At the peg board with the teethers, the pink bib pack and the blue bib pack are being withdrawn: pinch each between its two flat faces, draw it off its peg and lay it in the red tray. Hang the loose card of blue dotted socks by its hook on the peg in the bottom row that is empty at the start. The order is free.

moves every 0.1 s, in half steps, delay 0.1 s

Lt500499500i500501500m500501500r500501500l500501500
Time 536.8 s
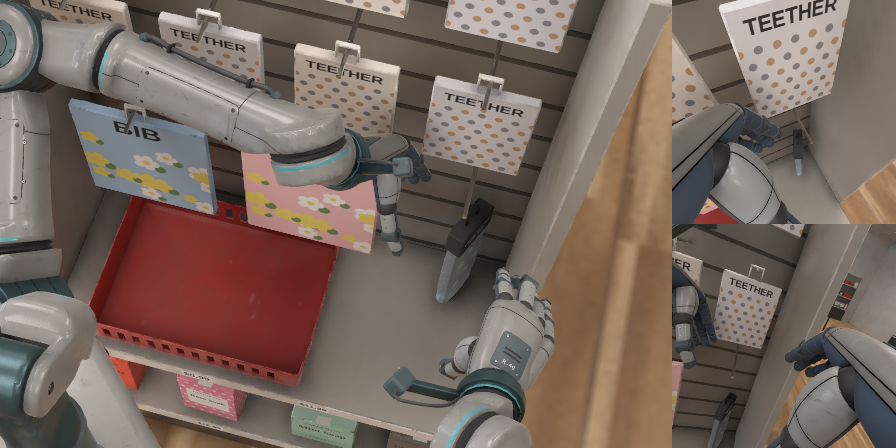C563 R546775362489587548556466575093t515490622i521603619m504605623r487605619l472601598e530750234 L530785401538586466470477408093t515510622i521397619m504395623r487394619l472398598e423745426

R503500490500504500500 L499502496503500503500t500488500i500511503m500512500r500512500l500508504
R507500477500512500500e498524480 L499506489510500509500
R513500458500522500500e497542470 L500512485516502515500t500489500m500512500r500511500
R518500441500530500500e493554462 L500518485523502521500t500489500i500508502m500511500r500510500l500505502
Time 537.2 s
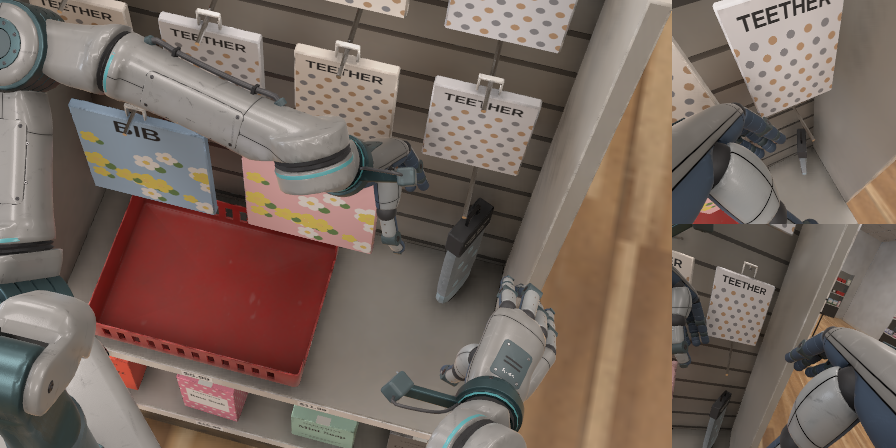C563 R548775357494587548563466570093t515490622i521603619m504605623r487605619l472602598e530754230 L529786400532590472471481406077t515499622i521407622m504407623r488406620l472406602e426742424

R520500433500534500500e489560459 L501522490526502525500t500495500i500511501m500501500r500508500l501507503
R521500431500536500500e490562466 L504524495527502527500t501481499i499518501m500503500
R521500431500536500500 L504526501527504527500t500499500i500503500m500503500l500503501
R522502434498536499500 L505528504525504526500t500501500l500502501
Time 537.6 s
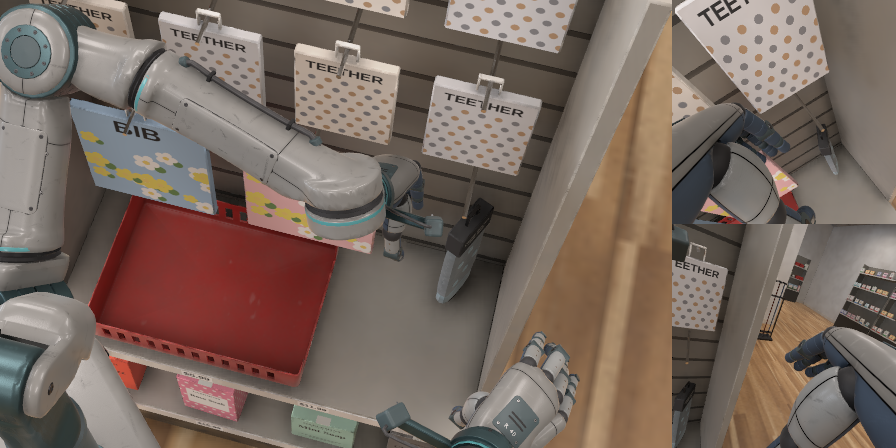C563 R553774342506587549579465551093t515490622i521603619m504605623r487605619l472602598e527767222 L529792399513599490471494404054t516485622i521421623m504412623r488414620l473412605e436734417

R516500446498530499500 L505528506526504525500t500502500i500497500m500502500
R512500462498520499500 L505530506528504525500t501483497i500509500m500505499
R507500477498512499500 L503532505527504527500t500500499i500499500m500501500
L503534505525506526500t500504500
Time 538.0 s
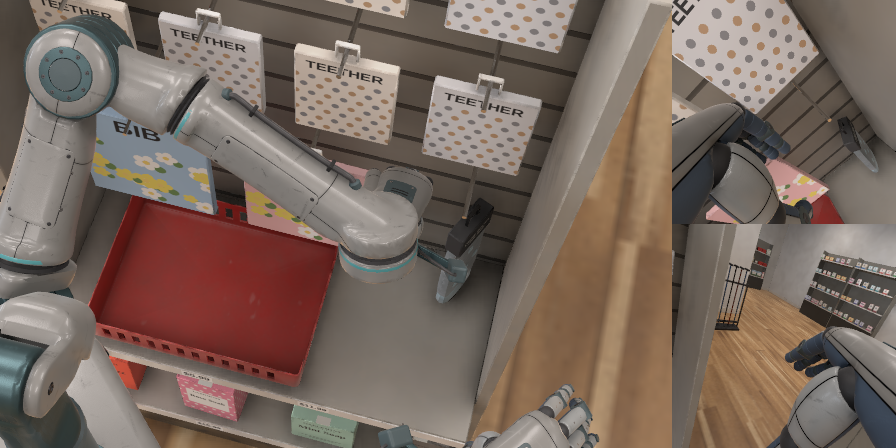C563 R556774333514587547586465538093t515490622i521603619m504605623r487605619l472602598e525772219 L529798401496600507469506405048t516481621i521421623m504416623r488414620l473413605e445730410

L501534502525506526500t499510501m500498500
L499532504525504526500
L499532504525504526500i500499500
L499534504525504526500
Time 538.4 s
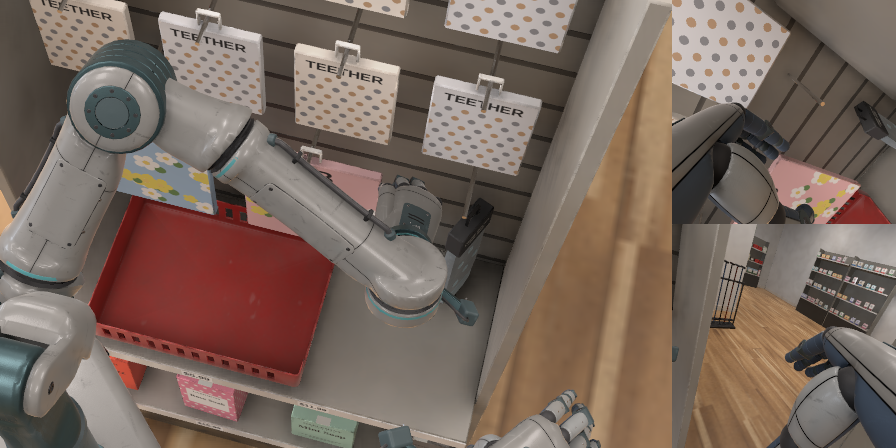C563 R556774333515587546586465537093t515490622i521603619m504605623r487605619l472602598e525773219 L529806403475592529462518409060t515490622i521415623m504415623r488414620l473413605e459727397

L501534504527504527500
L503534505528504525500
L506534508526504525500
L510536509524506524500
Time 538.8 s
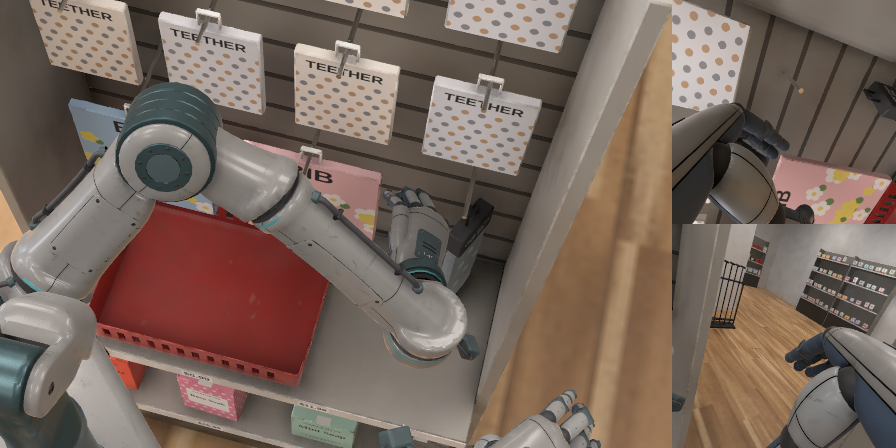C563 R556774333515587546586465537093t515490622i521603619m504605623r487605619l472602598e525773219 L528813405459578547455528415060t515490622i521415623m504415623r488414620l473413605e471730386

L510532509521504521500
L508524507514504515500
L507514504508502509500
hold
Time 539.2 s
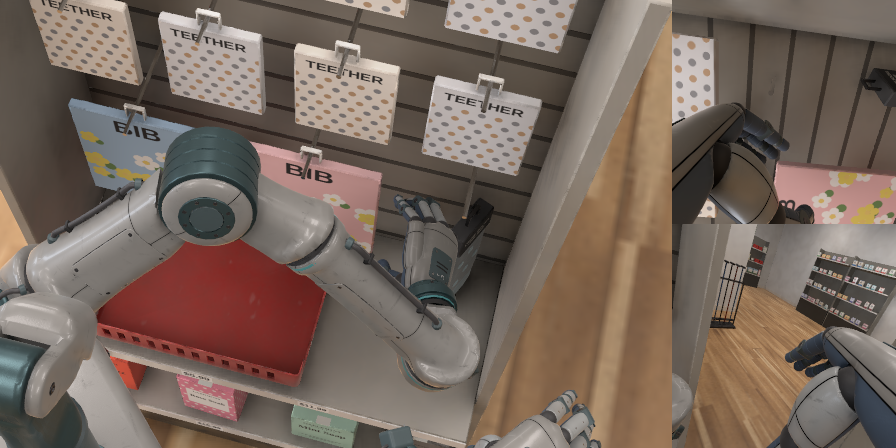C563 R556775333515587546586465537093t515490622i521603619m504605623r487605619l472602598e525773219 L530818407451566557449531420060t515490622i521415623m504415623r488414620l473413605e478735379

L500500500
hold
hold
hold
R500496500e502498501 L500502500e503498503
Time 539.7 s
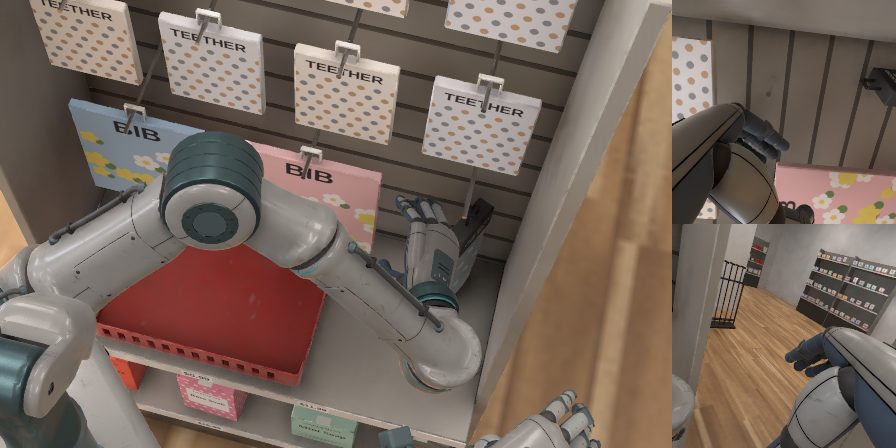C563 R556774333515587546586465537093t515490622i521603619m504605623r487605619l472602598e525773219 L530818407451566557450531420060t515490622i521415623m504415623r488414620l473413605e478735379

R500488500e502490501 Le507496504
R500484500e500484500 Le509494505
R500478500e500478500 Le510492503
R500474500e500472500 Le512490502
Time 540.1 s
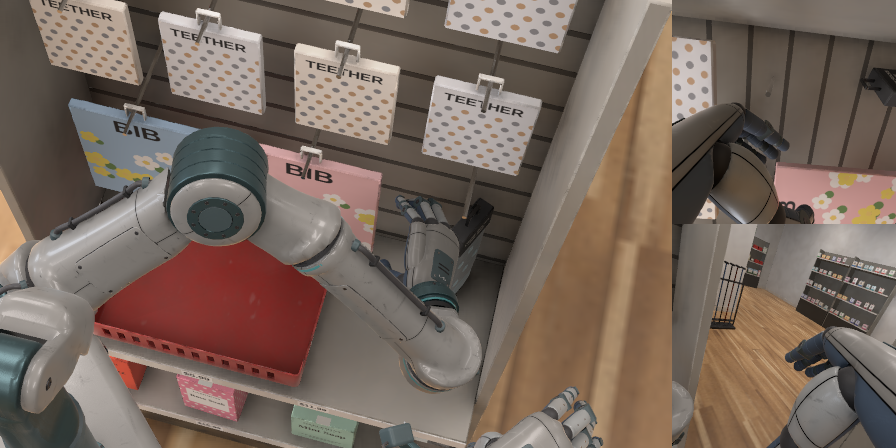C563 R556771333515587546586465537093t515490622i521603619m504605623r487605619l472602598e525769219 L530818407451566557450531420060t515490622i521415623m504415623r488414620l473413605e480734379

R500468500e500468500 Le514488502
R500464500e500466500 Le516486503
R500462500e500462500 Le516486503
R500462500e500460500 L501502498e516486503
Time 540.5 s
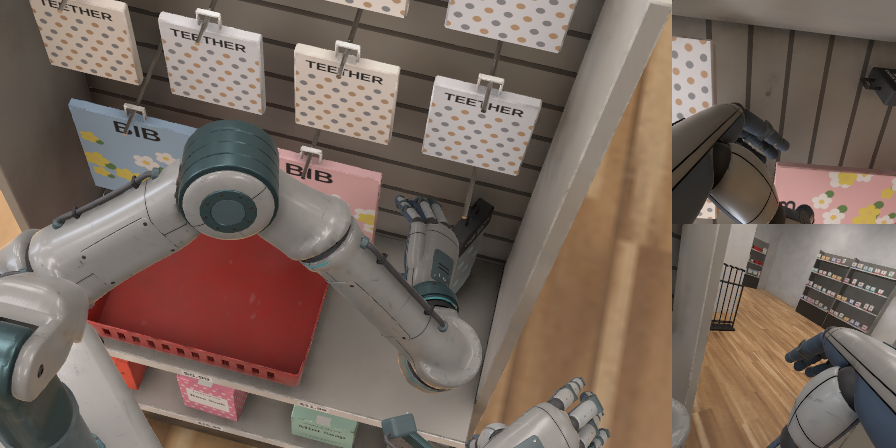C563 R556763333515587546586466537093t515490622i521603619m504605623r487605619l472602598e525762219 L530818407451566556450531419060t515490622i521415623m504415623r488414620l473413605e483731380

R500458500e500460500 L501502498500502500500e516486503
R500458500e500458500 Le516486503
R500458500e500458500 Le516488503
R500458500e500458500 L500500500e515488500
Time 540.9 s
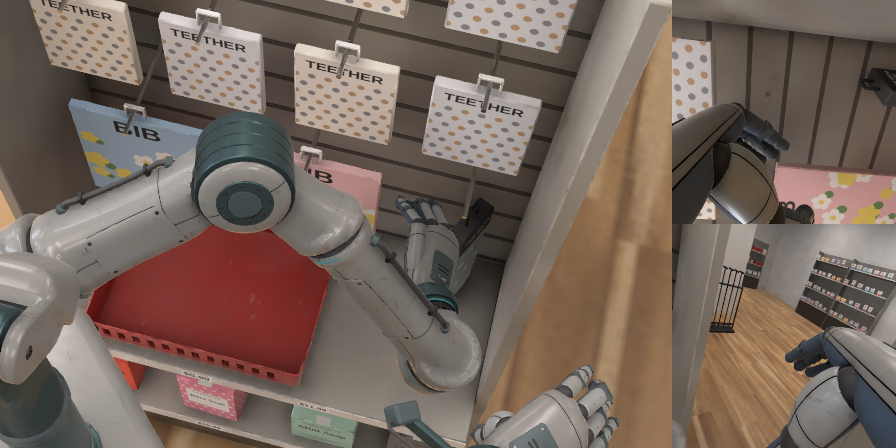C563 R556754333515587546586465537093t515490622i521603619m504605623r487605619l472602598e525753219 L530818407451566557449531420060t515490622i521415623m504415623r488414620l473413605e487728380

R500460500e500460500 Le515488500
R500462500e498460499 Le515488500
R500466500e498462499 Le512490502
R500468500e500468500 Le510492501
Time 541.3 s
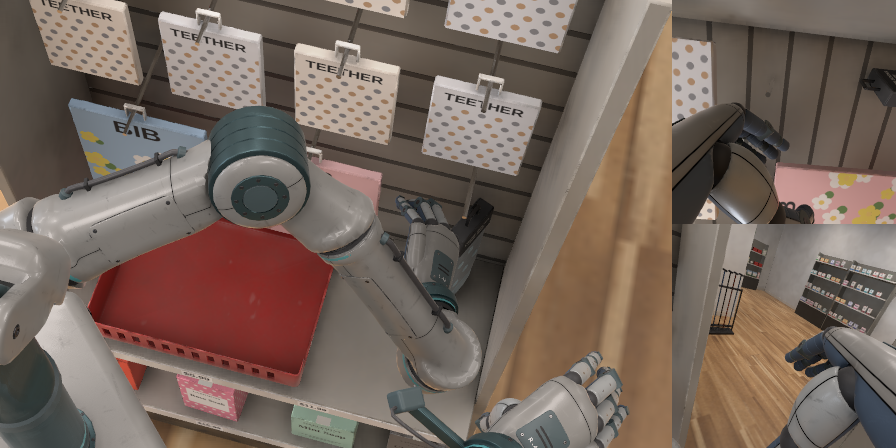C563 R556745333515587546586465537093t515490622i521603619m504605623r487605619l472602598e525744219 L530818407451566557449531420060t515490622i521415623m504415623r488414620l473413605e490726380

R500472500e500474500 L500500500e506494500
R500476500e500476500 L500498500e504494499
R500482500e500482500 Le504494501
R500488500e502488501
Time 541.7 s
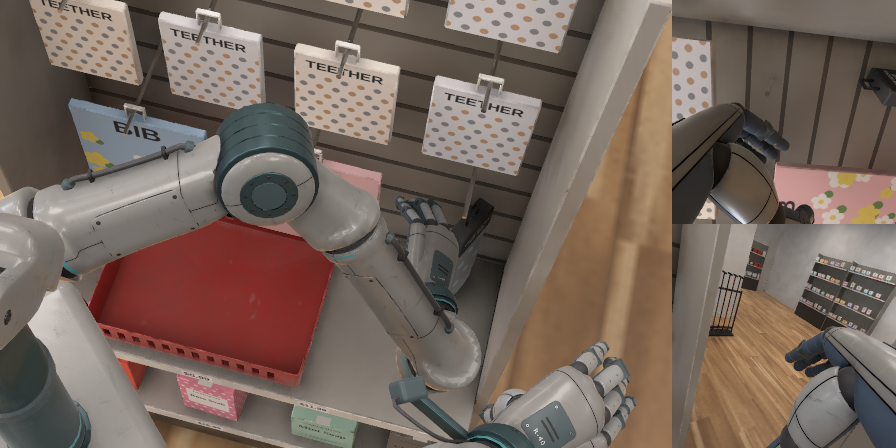C563 R556740333515587546586465537093t515490622i521603619m504605623r487605619l472602598e525739219 L530818407451566557449532420060t515490622i521415623m504415623r488414620l473413605e491725380

Re498494499
hold
hold
hold
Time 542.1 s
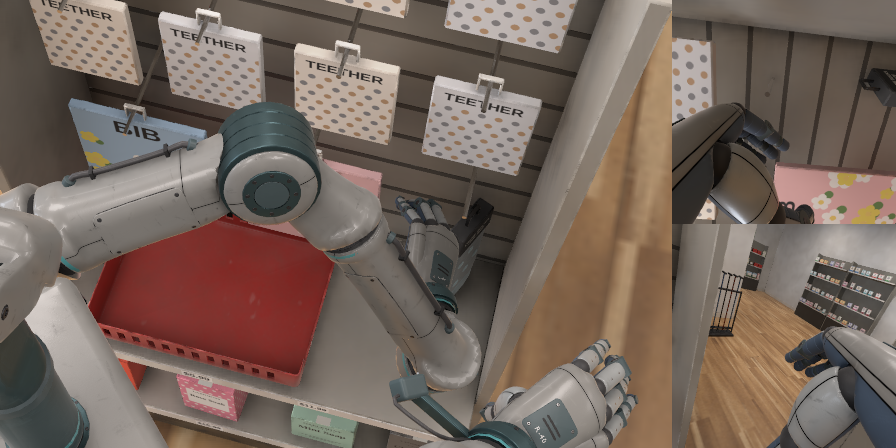C563 R556740333515587546586466537093t515490622i521603619m504605623r487605619l472602598e525738219 L530818407451566557449532420060t515490622i521415623m504415623r488414620l473413605e491725380

hold
L500498513503504497500e497498511
L502498528509510492500e496504522
L502502542514514489500e496506522
L499506552514514489500
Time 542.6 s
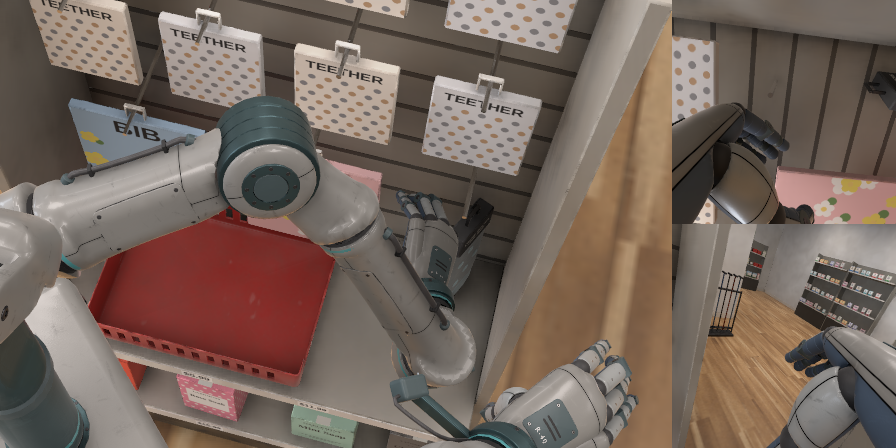C563 R556740333515587546586466537093t515490622i521603619m504605623r487605619l472602598e525738219 L531818411457565562447537424060t515490622i521415623m504415623r488414620l473413605e491725384

L493512557508508494500
L486518554
L479520550494494505500
L473520542486486511500
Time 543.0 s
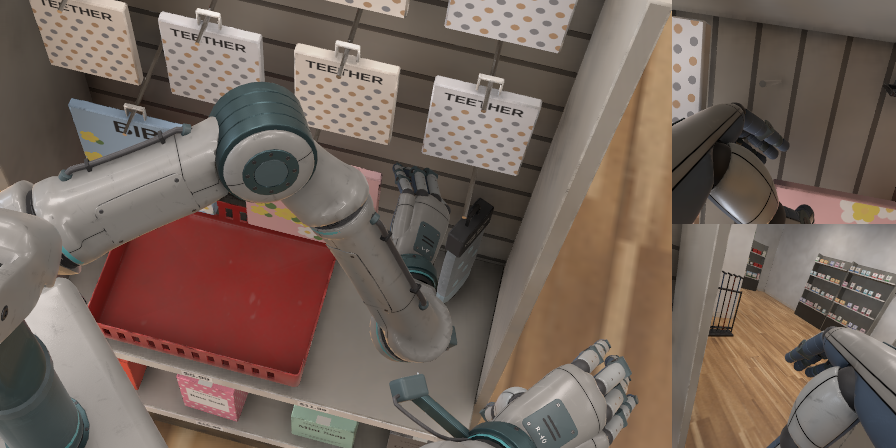C563 R556740333515587546586465537093t515490622i521603619m504605623r487605619l472602598e525738219 L529821423461564567445542428060t515490622i521415623m504415623r488414620l473413605e489727390

L472518531481480515500
L471514520480478517500t500495500i500505500m500506500r500505500l500505501
L475510515480476517500t500489500i500511500m500512500r500511500l500511502
L476508510481478515500t500489500i500511500m500512500r500511500l500510502
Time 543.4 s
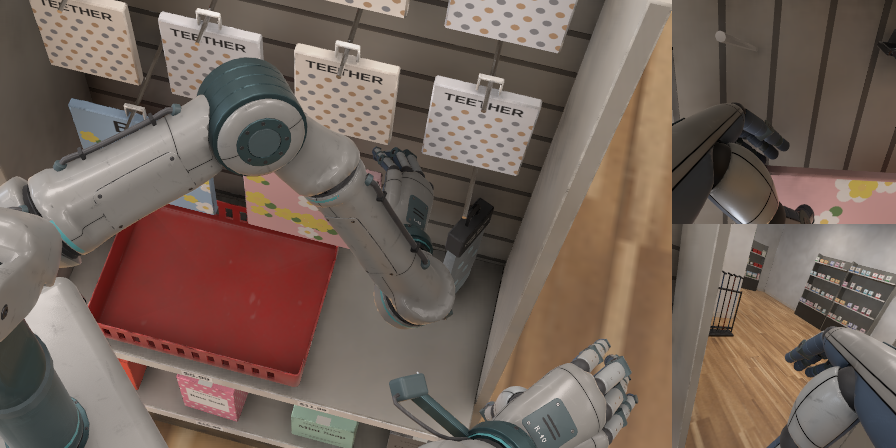C563 R556740333515587546586465537093t515490622i521603619m504605623r487605619l472602598e525738219 L522824428445566551453525416056t515488622i521417623m504417623r488416620l473416606e486728397

L484504506486484512500i500510500m500512500r500512500
L489502503491488508500t500496500i500514500m500512500r500513500l500511501
L494502500494494505500t500497500i500513499m500512500r500513500
Lt500496500i500507500m500505500r500506500
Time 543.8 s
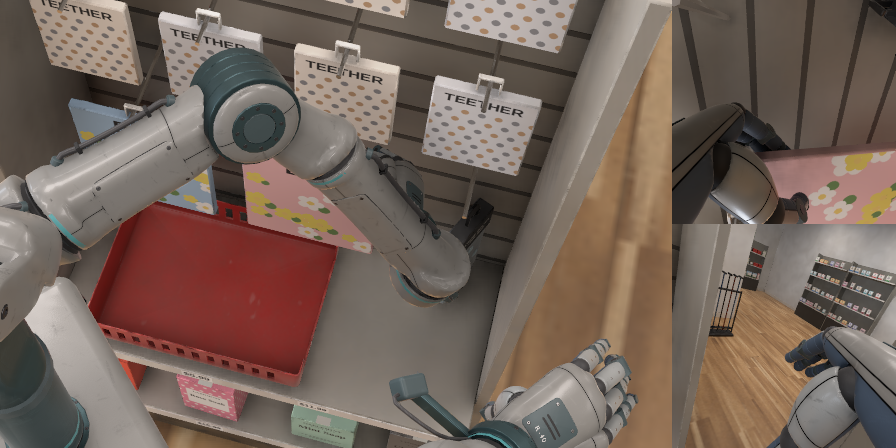C563 R556740333515587546586465537093t515490622i521603619m504605623r487605619l472602598e525738219 L518825429435566538461514409030t515478622i521432623m504433623r488432620l472428608e485729399

Lt500490500i500504499m500504500r500504500l500504500
Lt500496500i500503500m500505500r500506500l500506500
Lt500495500m500505500
Lt500495500m500505500r500506500l500506500
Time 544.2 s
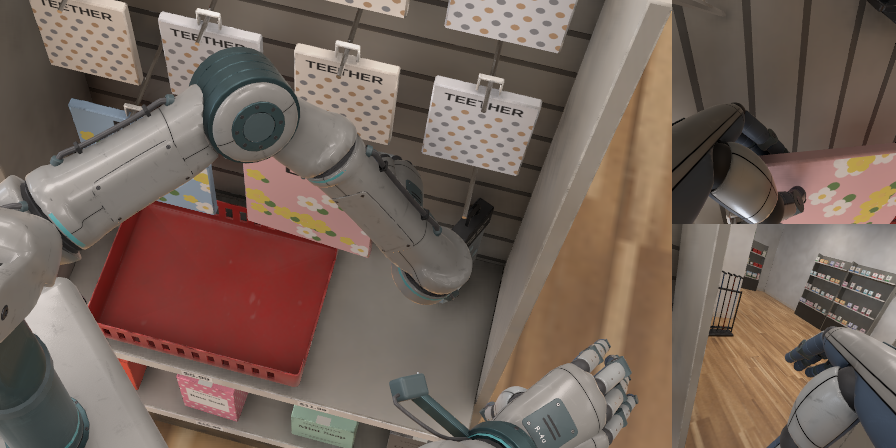C563 R556740333515587546586465537093t515490622i521603619m504605623r487605619l472602598e525738219 L518826429435566537461513409017t515471622i521439622m504440623r487440620l472436608e485729399

Li500502500m500505500r500506499l500506500
Lt500499500i500504499m500505500r500501499l500506499
Li500505499m500500499l500506499
Lm500499499
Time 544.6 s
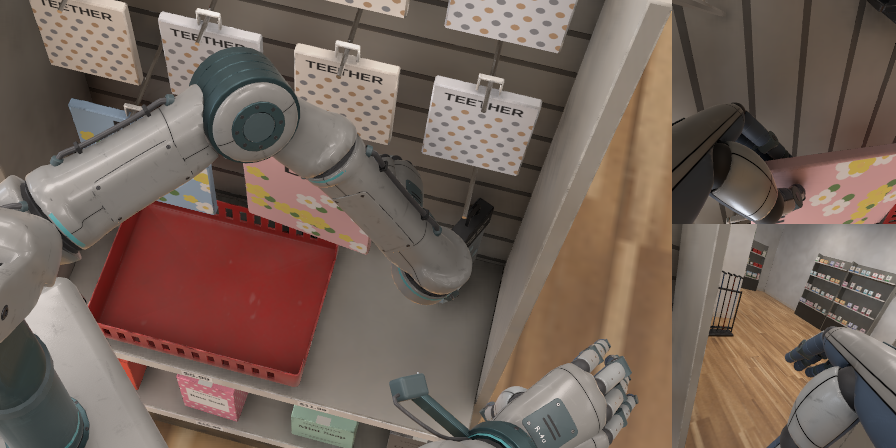C563 R556740333515587546586465537093t515490622i521603619m504605623r487605619l472602598e525738219 L518826429435566537461513409013t515471623i521443622m504444624r487443620l472443607e485729399

Li500503499l500497500
Lt500492498i500501500m500501500
Lt501483495i500505499m500504499r500501500
Lt503475491i499510497m500507498r500502499l500497500
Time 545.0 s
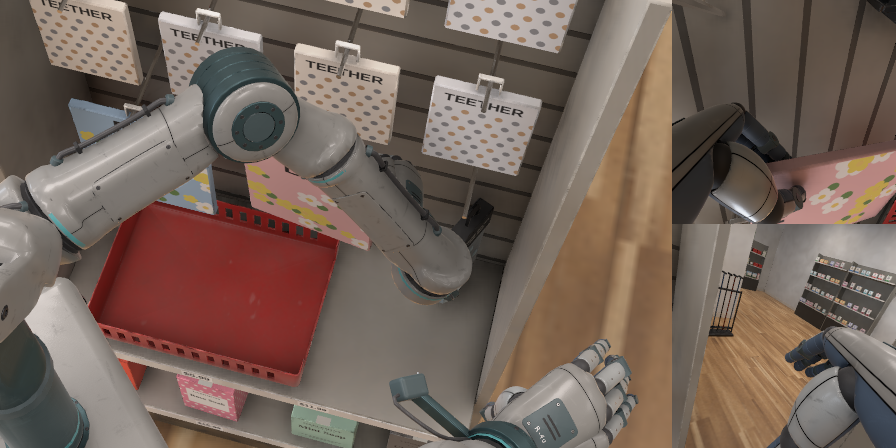C563 R556740333515587546586465537093t515490622i521603619m504605623r487605619l472602598e525738219 L518826429435566537461513409012t515470622i521444621m504443623r487443619l472441607e485729399

Lt503474490i499514495m501508497r501503499
Li499515494m501509496r501503499l500497500
Lt503475489
Ll500498500
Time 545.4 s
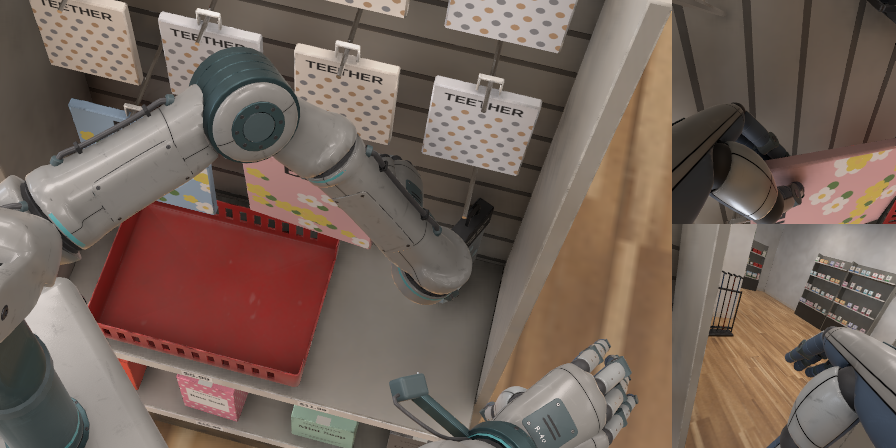C563 R556740333515587546586465537093t515490622i521603619m504605623r487605619l472602598e525738219 L518826429435566537461513409009t515468622i522444621m504444623r488443619l472439607e485729399

Li498514495l500498500
hold
L499500498
L494494484500496500500
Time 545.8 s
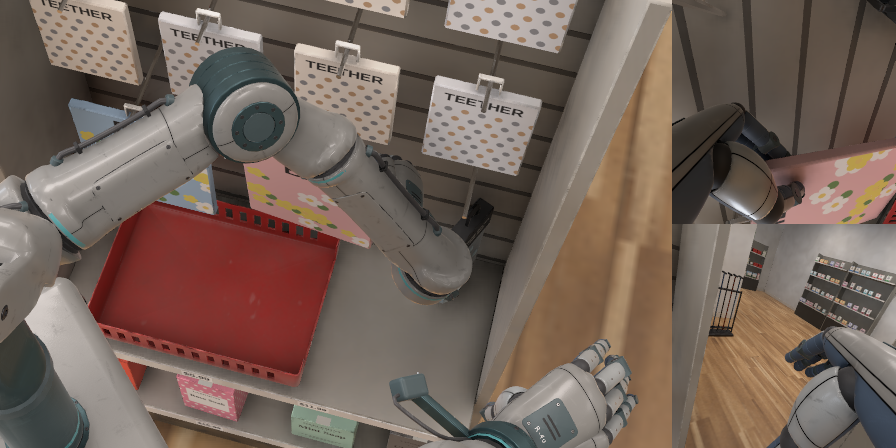C563 R556740333515587546586465537093t515490622i521603619m504605623r487605619l472602598e525738219 L518826429435566537461513409009t516468622i522445621m505444623r488444619l472436607e485729399

L492490464498494499500
L487492446
L482498434501500498500
L474510442503502490500
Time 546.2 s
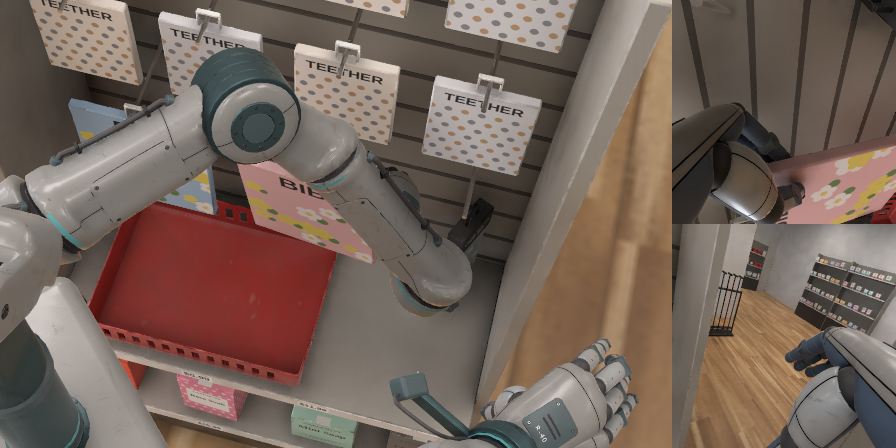C563 R556740333515587546586466537093t515490622i521603619m504605623r487605619l472602598e525738219 L516824420434567535463512408009t516468622i522445621m505444623r488444619l472436607e486727396

L468522459506506481500
L461534478508508473500
L452542486509508469500
L445544490510508467500
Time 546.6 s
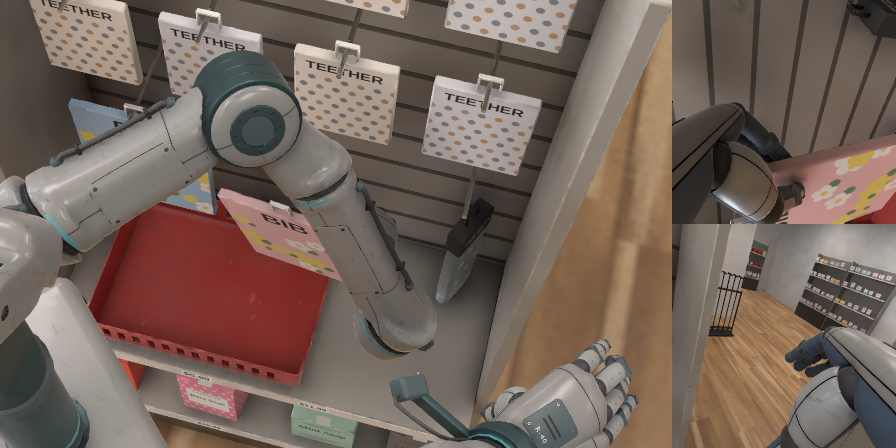C563 R556740333515587546586465537093t515490622i521603619m504605623r487605619l472602598e525738219 L509830412447574541462523410009t516468622i522445621m505444623r488444619l472436607e485727397

L438544490510510467500e500528515
L437542494508510467500e500532513
L436540497508510467500
L441534503506510466500
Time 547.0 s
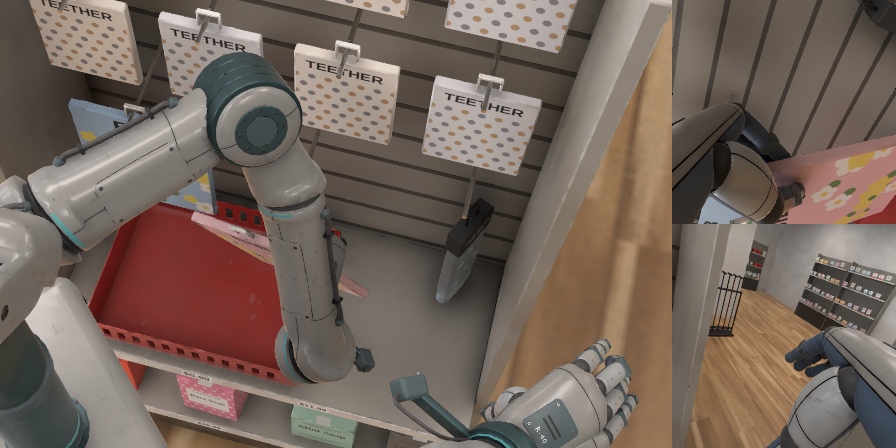C563 R556740333515587546586466537093t515490622i521603619m504605623r487605619l472602598e525738219 L498839411467581549463537415009t516468622i522445621m505445623r488444619l472436607e485732399

L446530505506510466500
L450530508504510466500
L455530511502508467500
L458528515502508467500
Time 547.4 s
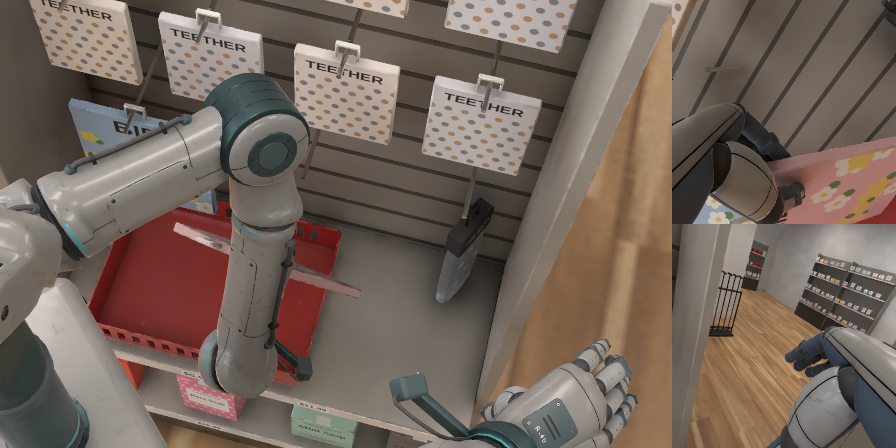C563 R556740333515587546586465537093t515490622i521603619m504605623r487605619l472602598e525738219 L486847413496584554468550420009t516468622i522445621m505445623r488444619l472436607e488743398

L460528515502510465500
L461528518500510465500
L458530521498510466500
L453532525500512466500
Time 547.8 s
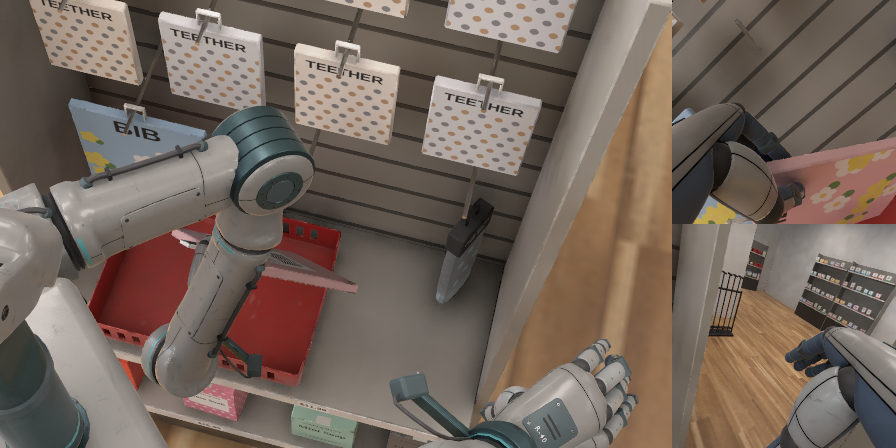C563 R556740333515587546586465537093t515490622i521603619m504605623r487605619l472602598e525738219 L478853416521582554477558422009t516468622i522445621m505445623r488444619l472436607e488757396

L445536529502514467500
L438538532503516468500
L432536532505516470500
L432532523506520473500
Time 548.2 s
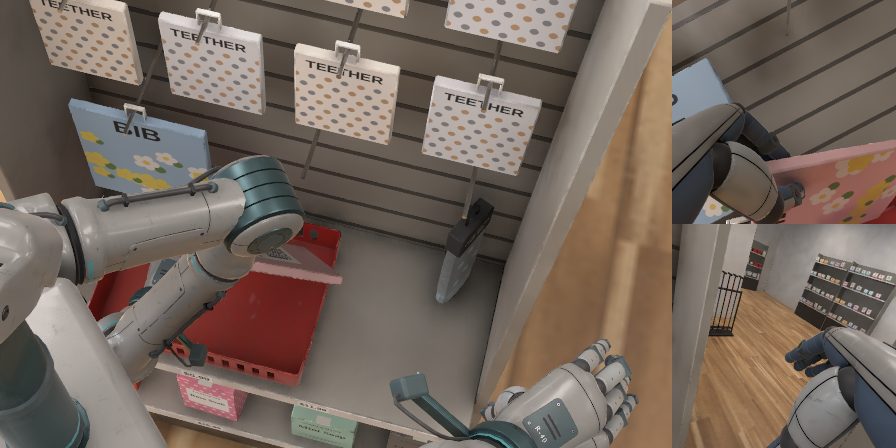C563 R556740333515587546586466537093t515490622i521603619m504605623r487605619l472602598e525738219 L466861423547572551483564425009t515468622i522445621m505445623r488444619l472436607e483779391

L437528516507522475500
L447524503509522478500
L459516490511520478500
L472510488507516483500
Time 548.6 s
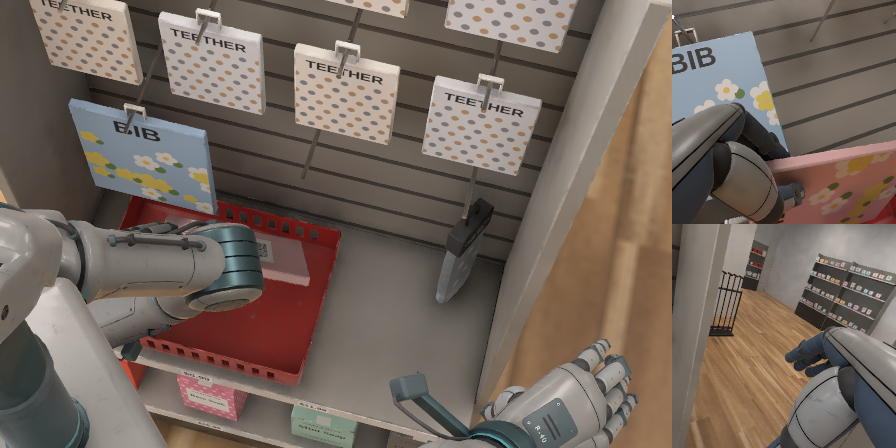C563 R556740333515587546586466537093t515490622i521603619m504605623r487605619l472602598e525738219 L454866425567559545483571432009t515469622i522445621m505445623r488444619l472436607e471799380

L484506491505510489500
L493504496
L497502497501500498500
hold
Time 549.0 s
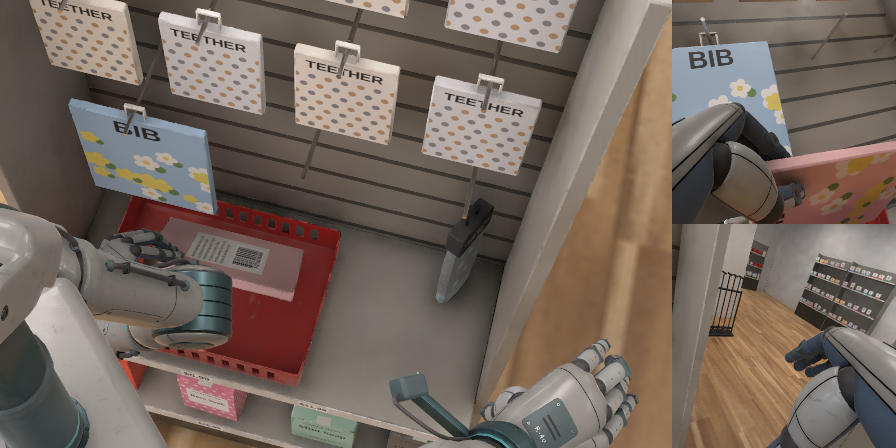C563 R556740333515587546586465537093t515490622i521603619m504605623r487605619l472602598e525738219 L451867424574553542484575435009t515469622i522445621m505445623r488444619l472436607e467803377

hold
L503520509502500499500
L507542519505500497500
L507558525507500498500
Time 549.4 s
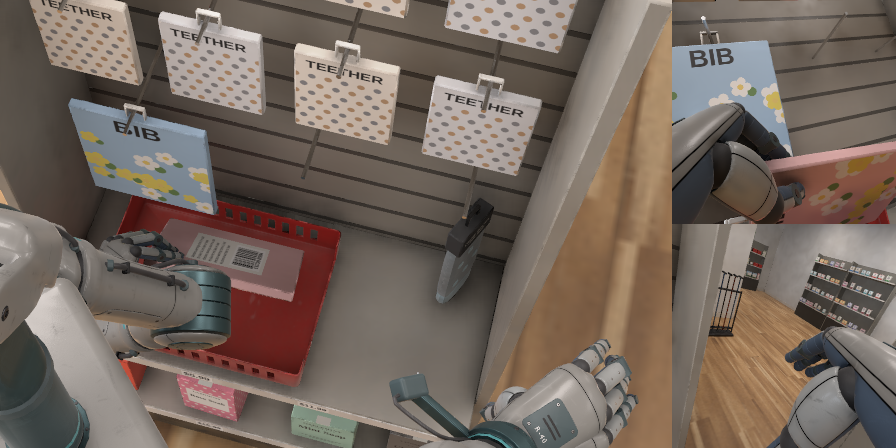C563 R556740333515587546586465537093t515490622i521603619m504605623r487605619l472602598e525738219 L452870425574551543484575436009t515469622i522445621m505445623r488444619l472436607e464805379

L507566525
L502564513495500503500
L499556498486498506500
L498548487479498508500
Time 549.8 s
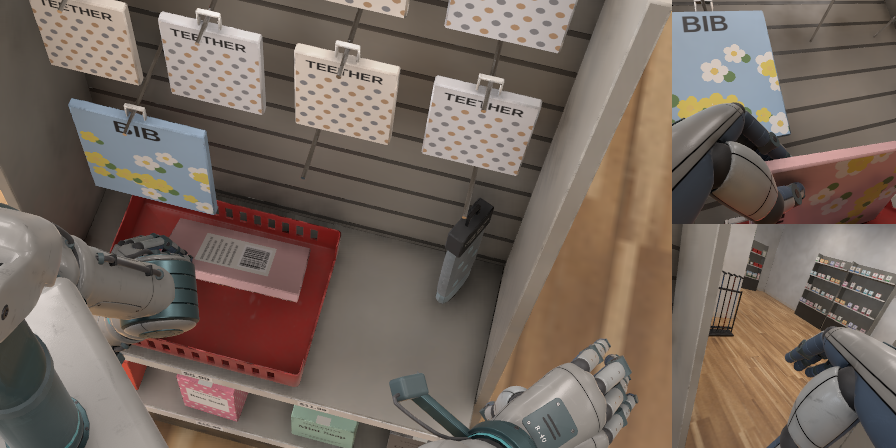C563 R556740333515587546586465537093t515490622i521603619m504605623r487605619l472602598e525738219 L453884429574552543484575436008t516469622i522446621m505445622r488444619l472436607e454809384

L497540482478498510500
L498528487483498509500t505472489i498509497l500499500e501490519
L498518493487498509500t505477492i499505498m500505498r500502499
L499514498489500507500t503491498i500501500m500502500r500501500l500500501
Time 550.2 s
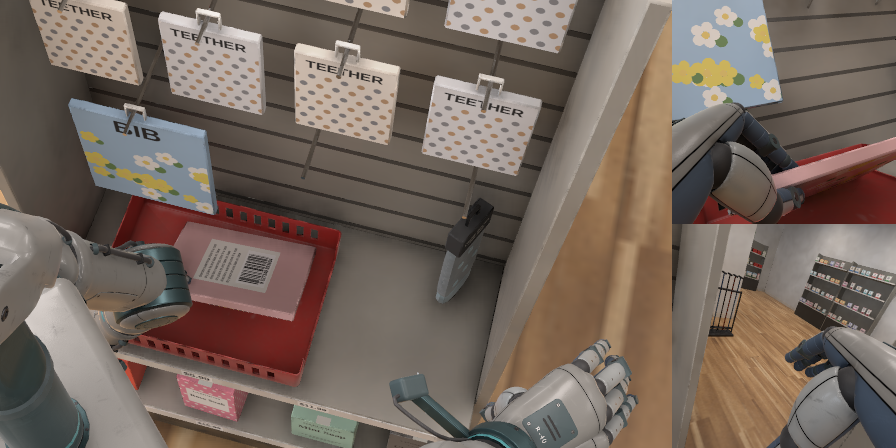C563 R556740333515587546586465537093t515490622i521603619m504605623r487605619l472602598e525738219 L452892426570561537482565427009t513471623i521450620m505445622r488443619l472436607e453808387

L499514496489500507500t501500500i501498501m500499500r500500499l500499500
L501512498489498507500t502502499i501496501m500497499r500498500l500497500
L501512498490498505500t502499499i500498500m500500499r500501499l500499499
L500510500490498505500t502499499i500497500m500499499r500499500l501500499
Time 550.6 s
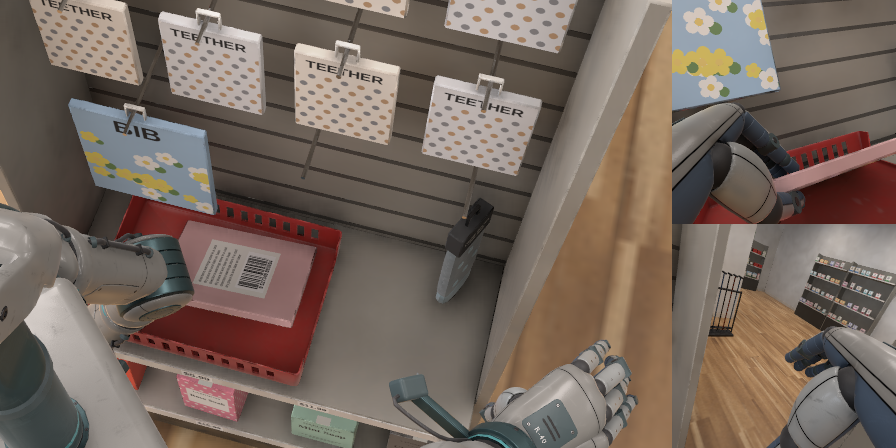C563 R556740333515587546586465537093t515490622i521603619m504605623r487605619l472602598e525738219 L452894425567565534481561423017t512476623i522446621m505442622r488439619l472434608e454807389

L498510499490498505500t502503499i500489502m500493500r500495499l500492500
L499510498492498506500t503508499i500480503m500489500r500488500l499485499
L501508498492500506500t503504499i499485502m500486500r500492499l499490500
L501508498492500506500t503508499i499487501m500488501r500488500l500492499
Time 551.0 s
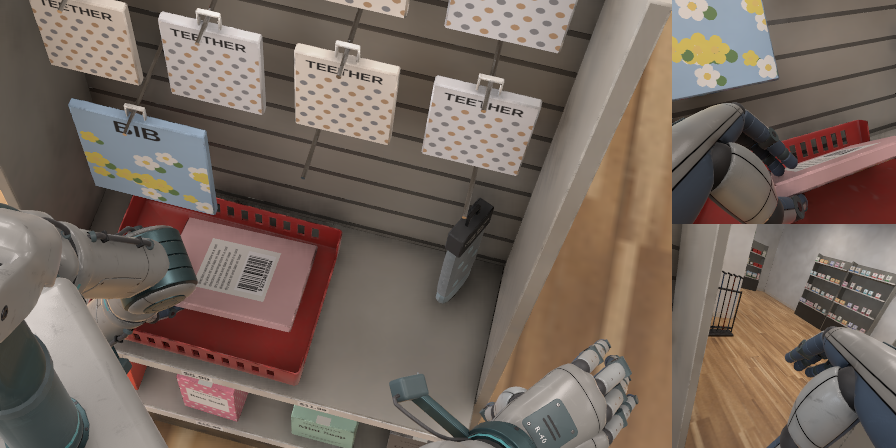C563 R556740333515587546586465537093t515490622i521603619m504605623r487605619l472602598e525738219 L452897425564570531479555419033t514481622i522433623m505434622r488431619l472424607e455806391

L499508498493498504500t502507499i499493500m499492501r500493500
L498508499493498504500t501508499i500493500m499494500r500493500
L500508500494498507500t501508499i500493500m500494500r500494500l500497499
L501508498494498507500m500495500
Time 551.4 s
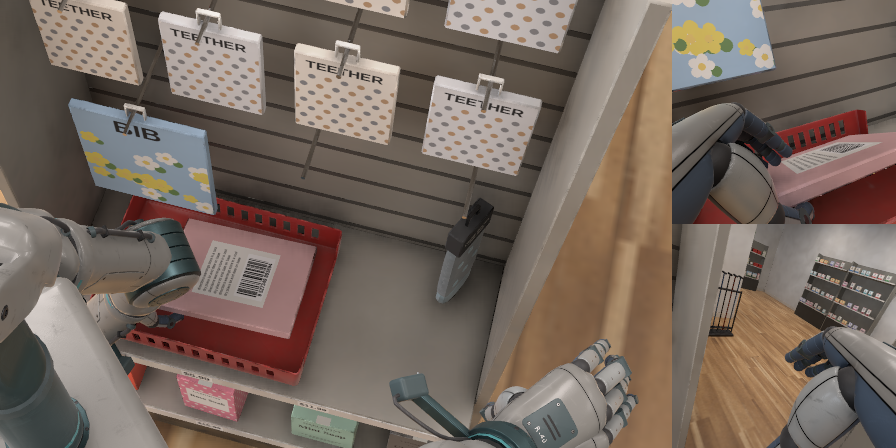C563 R556740333515587546586465537093t515490622i521603619m504605623r487605619l472602598e525738219 L452898424562573528478550416051t516489621i521423623m504424623r488422619l472419607e455805392

L501508498493498504500t500507500i500495500m500494500r500495500l500496499
L499510498493498504500
L501510498494498505500t499504501i500497500m500501500r500499500l500499500
L500508500494498505500t499494501i500501500m500505500r500505500l500505501
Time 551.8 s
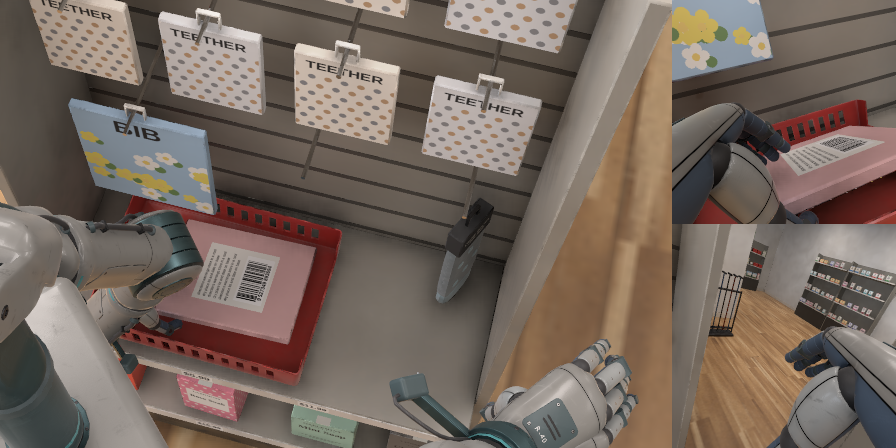C563 R556740333515587546586465537093t515490622i521603619m504605623r487605619l472602598e525738219 L452901424558577525478545413066t516498621i521417623m504416623r488416619l473415606e456803394

L500508500494500507500t500489501i500503500m500499500r500496500l500497499
L499508498492500506500t500491501i500501500m500496500l500495498
L499510498493498504500t500501500i500494499m500491500r500490500l500491497
L499510498494498505500t499508500i500490499m500491500r500492500l500493498
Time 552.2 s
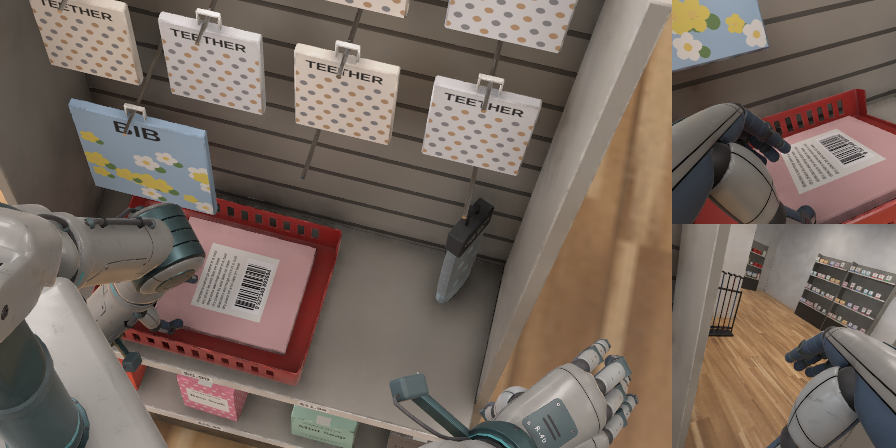C563 R556740333515587546586465537093t515490622i521603619m504605623r487605619l472602598e525738219 L451903423555581521477539411057t516489622i521418623m504416623r488414619l473413605e456802396

L501508498494498505500t499507500i500492499m500494500r500496500l500497499
L501508498494498507500t499508500i500492499m500493500r500495500l499496498
L500504500494498505500t500504500
L499488498495500503500t500506500i500494499m500494500r500494500l500496498
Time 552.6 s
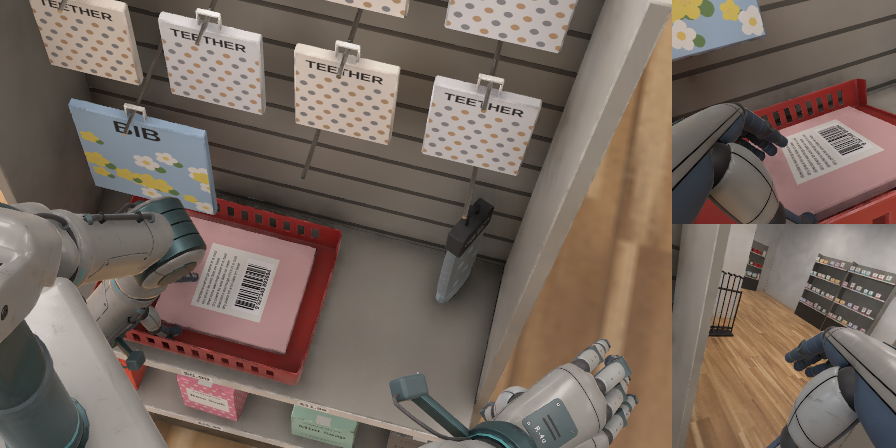C563 R556740333515587546586465537093t515490622i521603619m504605623r487605619l472602598e525738219 L451905423552583519477535409076t515498622i521407622m504407623r488407619l472407603e457801398

L497472497495500503500t500505500i500496499m500495500r500495500l500498500
L499466498t500505500i500496499m500495500r500495500l500498499
L499466496t500504499
L501480496498500499500t501504499l500498499
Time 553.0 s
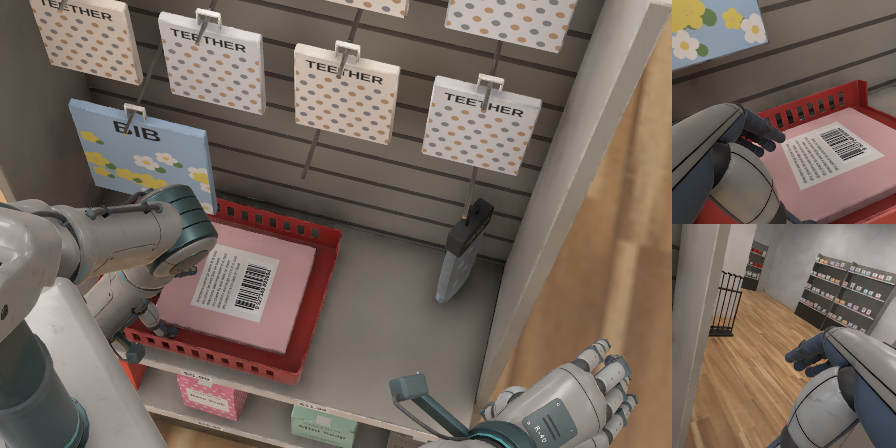C563 R556740333515587546586465537093t515490622i521603619m504605623r487605619l472602598e525738219 L451899422551585517477532408086t514503623i521402621m504401623r488400619l472404601e462796400

L501494498l500498499
hold
hold
hold
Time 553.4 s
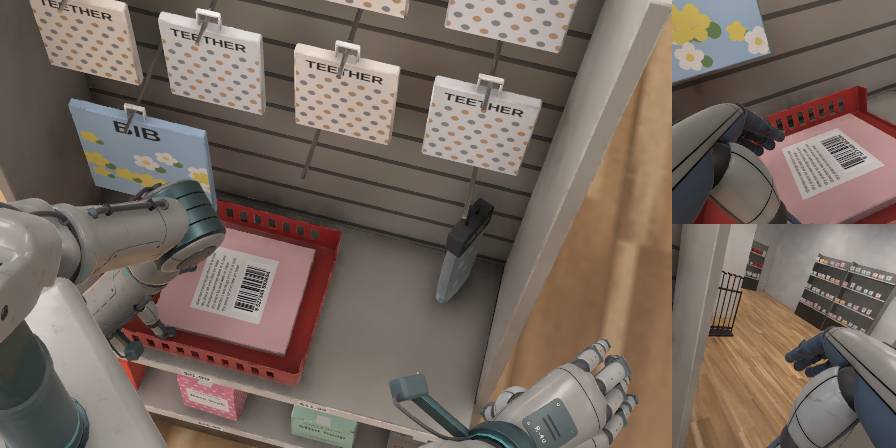C563 R556740333515587546586465537093t515490622i521603619m504605623r487605619l472602598e525738219 L451897422551585516477531408090t515505622i521401621m504400623r488400619l472402600e462795400

L500500500
L499492502t500490500i500509502m500509500r500510500l500507503
L499470502t500487500i500511502m500511500r500512500l500509504
L503448503501500502500t500488500i500511502m500511500r500512500
